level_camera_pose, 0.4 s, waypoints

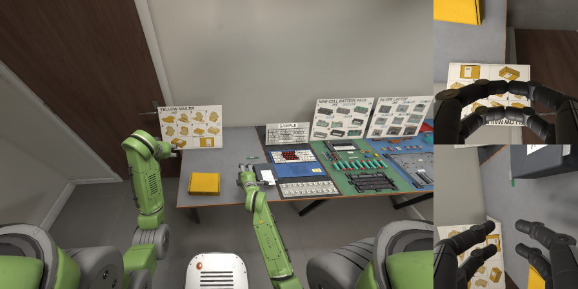R 143 666 402, -1 53 85, 0 85 -53, 25, tips 18 -21 147, 18 20 147, -18 21 147, -18 -21 146. L -229 525 414, -4 82 56, -100 0 -7, 0, tips 18 8 130, 18 -5 130, -18 -7 130, -18 6 130. Base. Camera 813, 0 75 66, 100 0 0
R536666350499553585500585447025t500500500i500500500m500500500r500500500 L443631354496582556400500493000t500500500i500500500m500500500r500500500 B500500500

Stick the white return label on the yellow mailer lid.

R536666351499553585500585447026i500501500r500499500 L443631354496582557400500493000t500499499i500502498m500502499r500497499 B439406520
